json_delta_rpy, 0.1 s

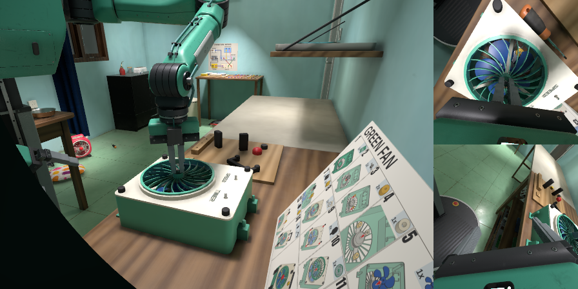R 268 -3 863, -13 81 -57, 60 52 61, 110. L 507 177 881, 0 0 -100, 71 70 0, 8. Base. Camera 894 -204 1153, -53 76 -37, 82 57 -1

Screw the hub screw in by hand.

{"left": {"grip": 0.00}}
